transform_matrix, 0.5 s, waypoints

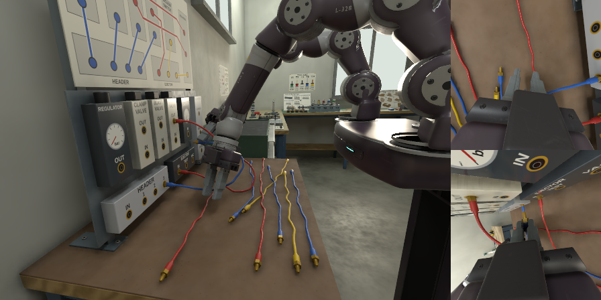R 586 -90 169, 43 72 -55, 0 -61 -79, 11. L 497 123 69, 22 35 -91, 90 -42 6, 25. Base. Camera 335 647 330, 22 -94 -25, -98 -21 -4
right matrix: 0.903 0.003 0.430 0.586 -0.339 -0.611 0.715 -0.090 0.265 -0.791 -0.551 0.169; gripper: 0.011
left matrix: 0.363 0.905 0.222 0.497 0.837 -0.422 0.349 0.123 0.410 0.058 -0.910 0.069; gripper: 0.025
base: 0.000 0.000 0.000

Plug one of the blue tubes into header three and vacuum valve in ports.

right matrix: 0.903 0.003 0.430 0.588 -0.339 -0.611 0.715 -0.085 0.265 -0.792 -0.551 0.171; gripper: 0.000
left matrix: 0.327 0.922 0.205 0.491 0.852 -0.382 0.359 0.120 0.410 0.057 -0.910 0.063
